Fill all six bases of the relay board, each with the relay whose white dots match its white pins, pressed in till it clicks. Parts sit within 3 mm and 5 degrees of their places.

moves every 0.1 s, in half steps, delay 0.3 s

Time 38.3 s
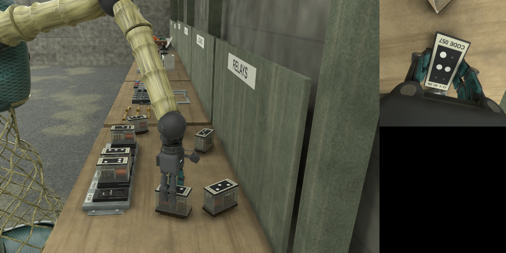C520 R487637472500600500469500405056e437490535

R448434520498574500500
R448450522498582500500
R446464524500586500500e505502544
R444470526500586500500
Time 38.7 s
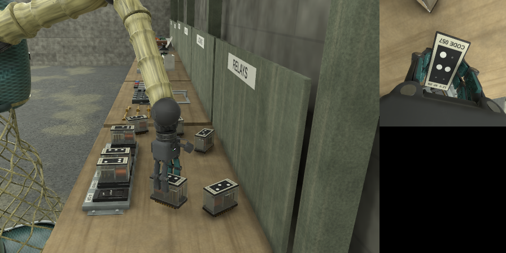C520 R481625473500600500437500422056e435477545

R444478524500586500500
R444484522500586500500
R444490520500586500500e512534523
R445494518500584500500e512534523
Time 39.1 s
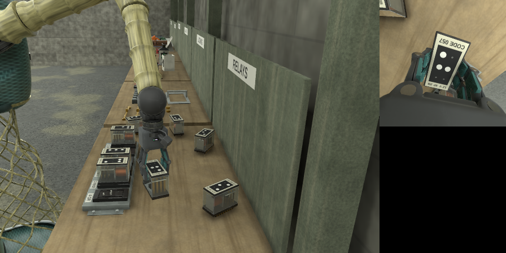C520 R470619477501600500403501475056e434472558

R449500514500584500500e513534517
R449504510502584500500e511530513
R449508508502584500500e509526515
R450508504502586500500e505518518
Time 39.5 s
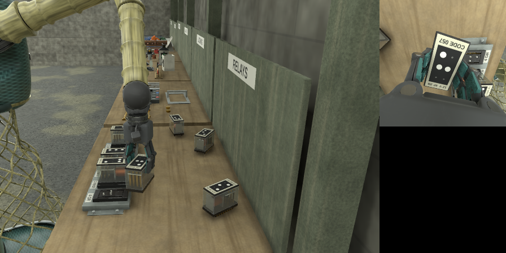C520 R458617482501600499407501538056e434474566

R449510506502586502500
R447506514500582502500
R442504522498572500500
R436506523498558500500e501506510
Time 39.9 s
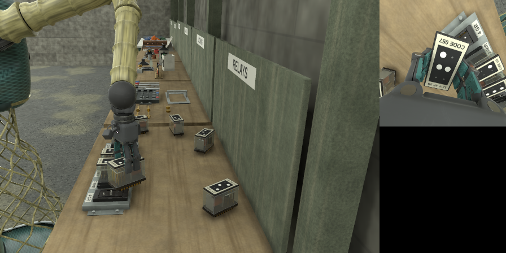C520 R447619483500600501449500586056e435478570

R446510520500534500500e504510498
R463514515e505512488
R483512507500502500500
hold
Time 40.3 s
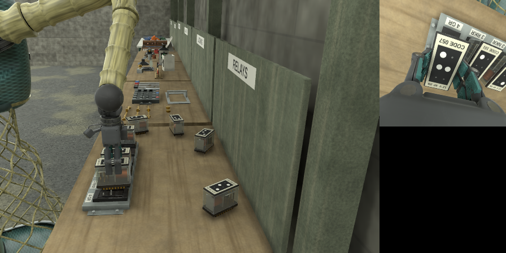C520 R436622487500600500489500599056e435478573

hold
hold
hold
hold
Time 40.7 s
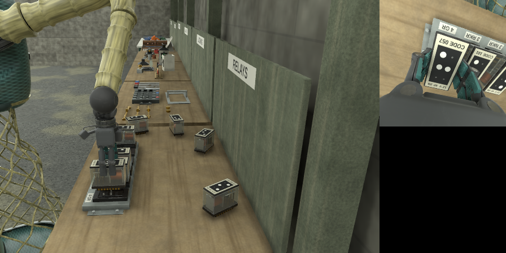C520 R434624488500600500490500599056e436479571

hold
R498496500
R500498496
hold
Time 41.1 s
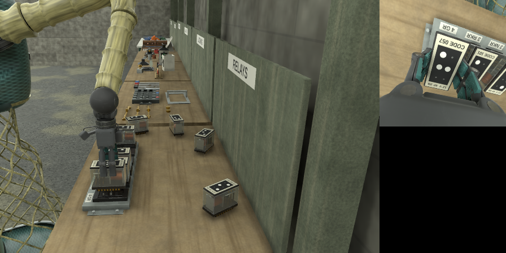C520 R434623488500600500489500599056e435479572

hold
hold
R502496502500500500500
R506500498
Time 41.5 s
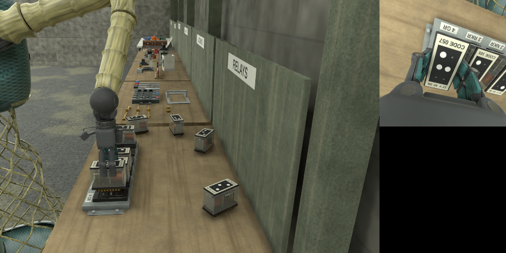C520 R434624487500600500489500599056e436479571

R504512496500500502500
R502520498
R500520500
R498516502
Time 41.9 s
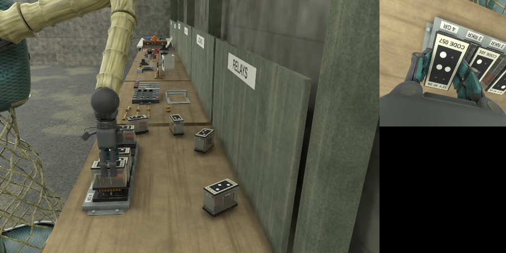C520 R435624487500600500489500599056e436480571

R496516504
R498518502e505518490
R500520502502500500500e506522494
R500520502e505518488
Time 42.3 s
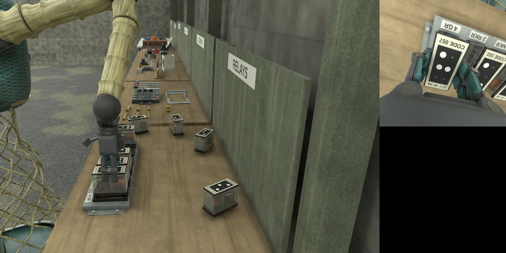C520 R435629487499600500489500599056e437483569

R500530502e507522490
R500538504e507524488
Re507526490
R500540504
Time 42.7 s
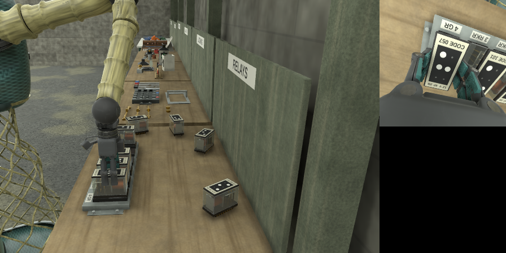C520 R435631487500600500490499599056e438486568

hold
hold
R500522504
R500508504
R500496504
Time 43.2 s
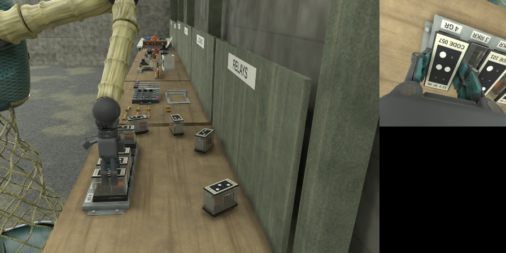C520 R435631487500600499490501599056e438486568

R500488504
R500486504
hold
hold
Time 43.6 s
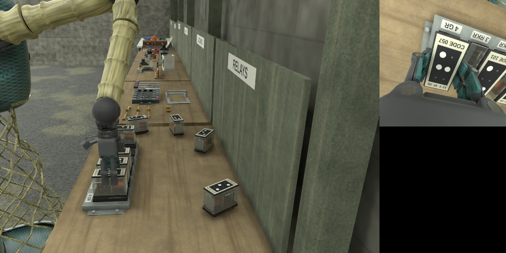C520 R435631487500600499490501599056e438485568

R500488504502500500512
hold
hold
hold
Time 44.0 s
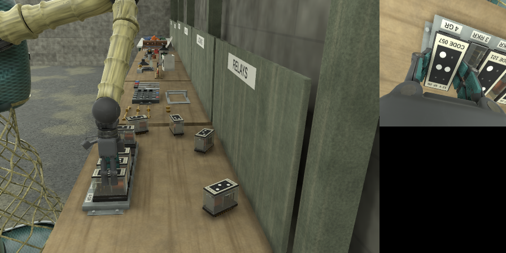C520 R435631487500600499490501599056e438484568

R500488498
R500466498
R506450500500498500512e488474521
R518444501e488474525
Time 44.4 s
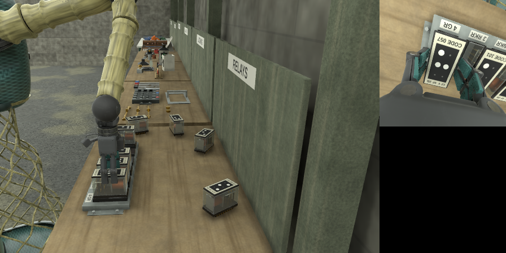C520 R435630487500600500490500599068e437483568

R548456500500492500500e494490524
R583478494500486500500e503512516
R609498488500482500500e509532509
R621502487500478500500e512538503
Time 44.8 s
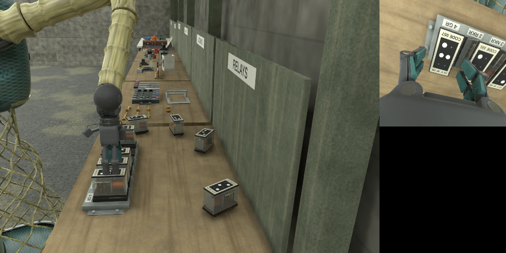C520 R438619487500600500488500599080e435478572

R623500489500476500500e512538495
R621496491498476498500e513540489
R619498491498476498500e513542483
R621498489500476498500e514544475
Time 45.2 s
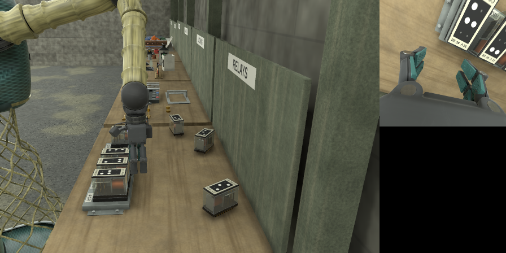C520 R465618484499600500472499596080e437486574

R623500489500476498500e514548469
R623502489500476496500e513550463
R621500489500476496500e511552455
R621500489500476496500e512562447
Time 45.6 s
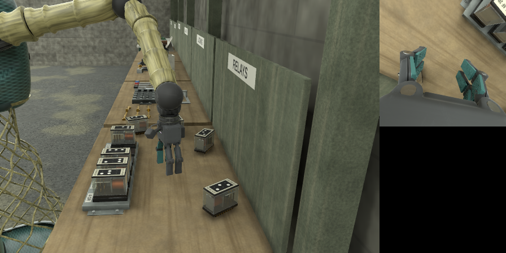C520 R491618482499600500455499589080e440496569

R613504490500480498500
R601510492500488498500
R577516492500494496500
R544524495
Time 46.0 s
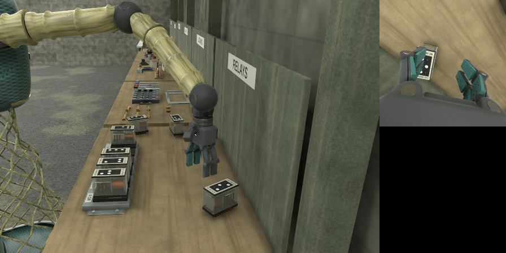C520 R516619479499600500441499581080e443509559

R518522499
hold
hold
hold
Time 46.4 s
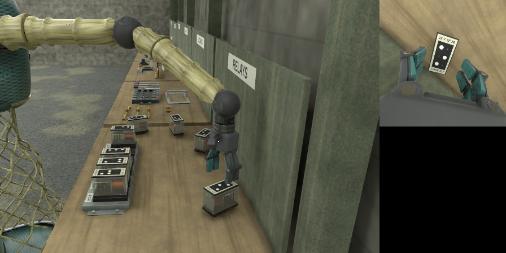C520 R528624477499600500439499579080e443519550

hold
hold
hold
R493498508
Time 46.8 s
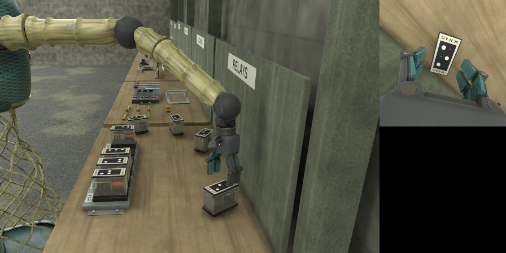C520 R528624477500600500439500579080e443516553

hold
hold
hold
hold
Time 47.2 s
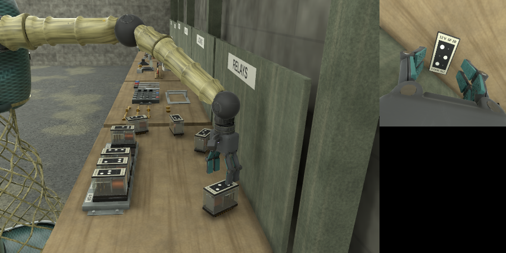C520 R528623478500600500439500579080e443515554

R498522496
R498542494
R501558492
R501566490e498562476
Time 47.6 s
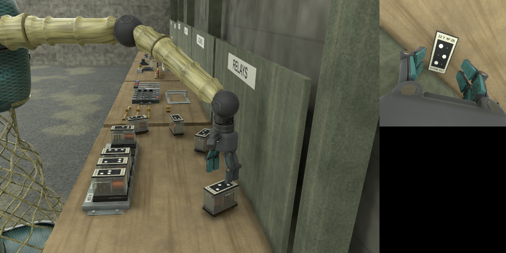C520 R528623479500600500439500579080e443516553

R501558492e497550488
R500536496e497528492
R500510504e498506494
Re500506496
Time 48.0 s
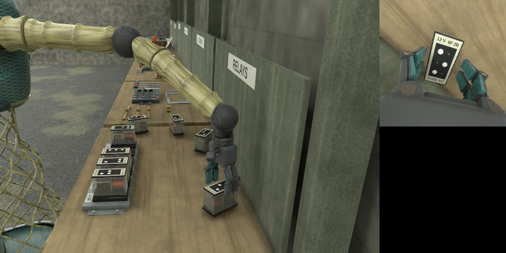C520 R527637477500600500439500579080e443529548

hold
R493488512498500500465
hold
hold
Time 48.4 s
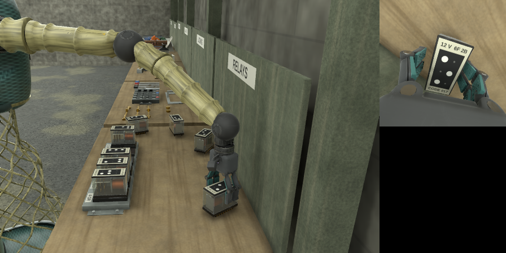C520 R528639476500600501439500579080e443528550

R493496508
hold
hold
hold
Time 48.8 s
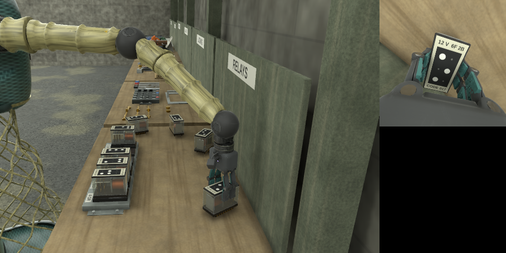C520 R528638477500600500439500579056e443526553

hold
hold
hold
hold
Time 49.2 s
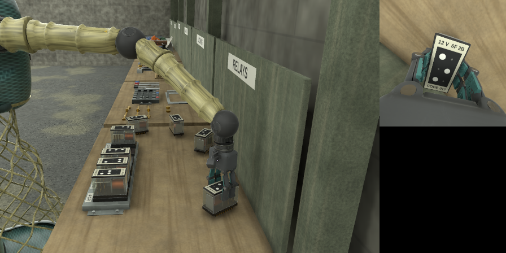C520 R528638477500600500439500579056e443526553

R498502498
R500502496
hold
R498502500
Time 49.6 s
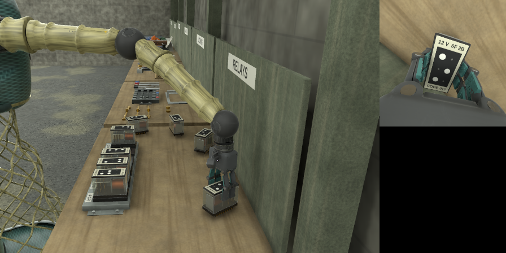C520 R528638477500600500439500579056e443526552

hold
hold
R493478508
R483454515
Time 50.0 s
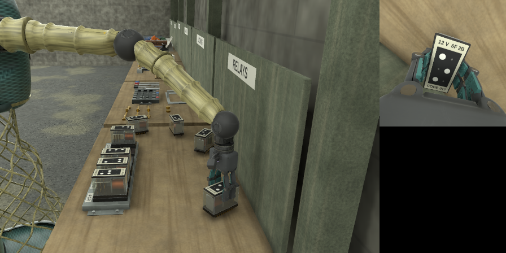C520 R528639477500600500439500579056e443528550

R463434535500496500500
R440426558500490500500
R422430578500472500500e494412576
R409444589500454502500e487418569
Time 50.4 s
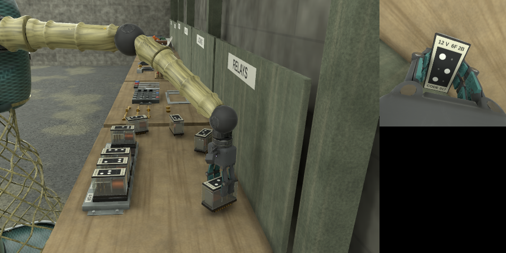C520 R525632479500600500438500579056e443518556

R405458593500438502500e484428553
R405466595500426502500
R405478593500422502500
R407486589500422502500
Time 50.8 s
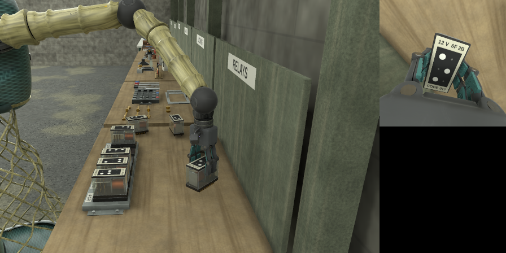C520 R510622493501600500421500562056e441500573

R409496586500422502500e480446503
R412502582502420504500e478446498
R414506576502420504500e477440490
R419508570504422502500e471430486
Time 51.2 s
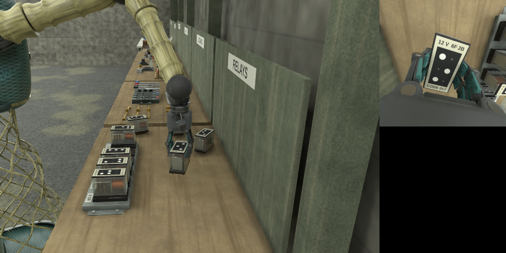C520 R487617515501600500400501502056e432475585

R414508572504422502500
R407500583502422502500
R405490591500422500500
R403490593500422500500
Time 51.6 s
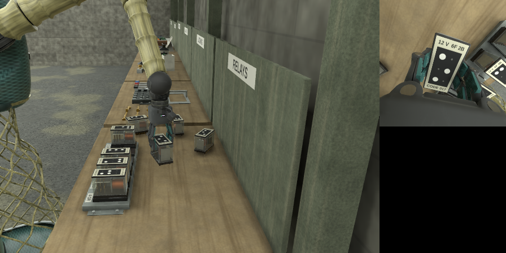C520 R469619531500600501415501447056e426460582

R405492591502422500500
R409496588502422500500
R412504580502428500500
R414512576502436502500
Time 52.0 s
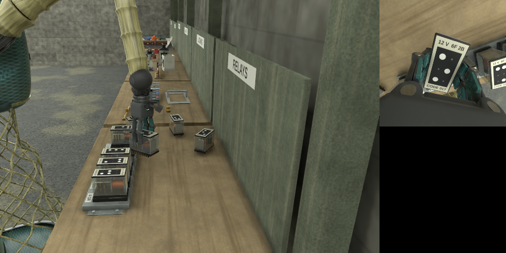C520 R449618551500600501459501409056e418446574

R420518574502454502500
R431520567500472500500
R452526547500488500500
R474528524
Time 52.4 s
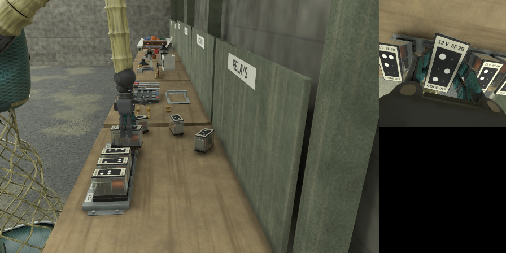C520 R431621567499600502504502400056e417443569

R490520505
hold
R498496502500500500500
hold
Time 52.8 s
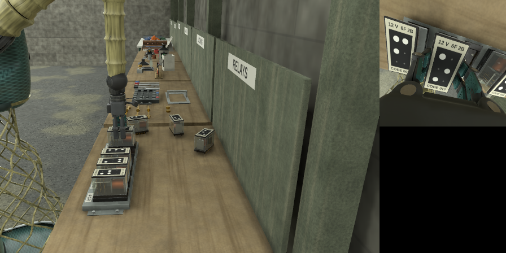C520 R424626574499600501510501401056e420448568

hold
hold
hold
hold
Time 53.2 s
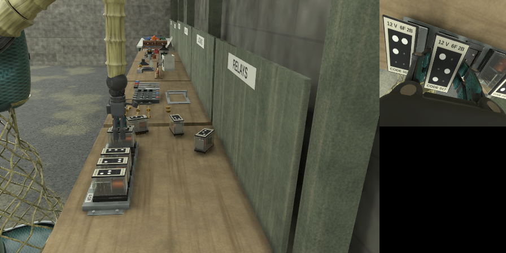C520 R424626574499600501510501401056e420448568

hold
R498502502
R498510500500500498500
R498516500
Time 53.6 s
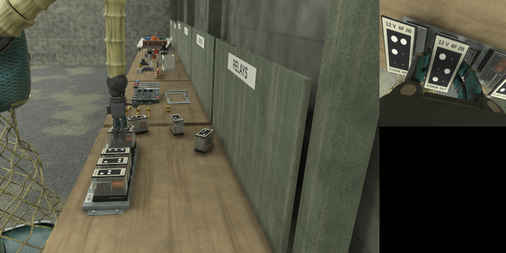C520 R424626574499600501510502401056e420448567

R498516500
R498516502
R498518502
R498520500
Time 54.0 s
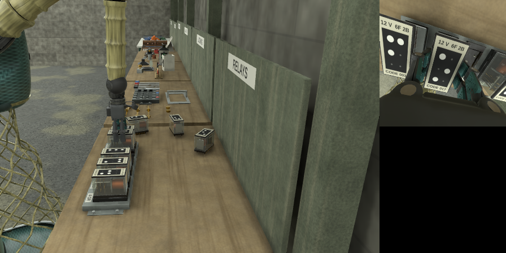C520 R424629574500600501510501401056e422451565

R500522500e515526481
R498532500e520536477
R498540500e524544476
R498542500e524544476
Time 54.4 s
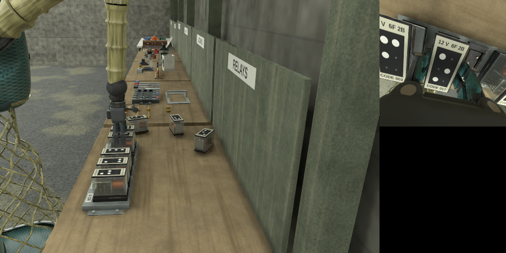C520 R424632574500600501510501401056e425454564

Re522542476
hold
hold
R500522500
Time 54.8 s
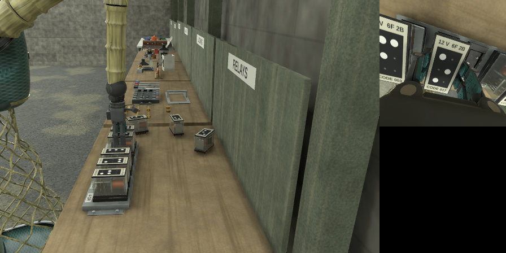C520 R424633574501600501510500400056e425455564

R500508500
R500498500
R500490500
hold
